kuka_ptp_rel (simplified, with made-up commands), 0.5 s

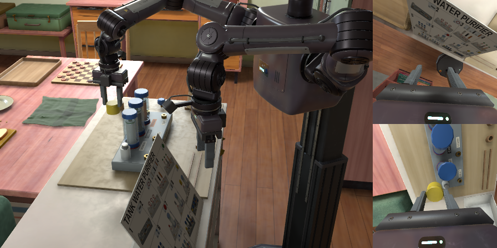R joints 115 40 -122 78 -78 21 -108, 568 -303 244, 1 0 -100, -79 61 -1, 45. L joints 142 43 -133 106 -78 33 -47, 467 255 338, 0 0 -100, -17 -99 0, 66. Torso joints 839. Base. Camera 844 1073 922, -33 -81 -49, -93 37 0

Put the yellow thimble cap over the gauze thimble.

R: PTP_REL {A1 -6.82, A2 -2.12, A3 1.72, A4 6.43, A5 6.27, A6 -5.72, A7 3.83}
R: GRIP(42.8)
L: PTP_REL {A1 0.01, A2 0.07, A3 -0.03, A4 0.03, A5 0.01, A6 -0.03, A7 -0.03}
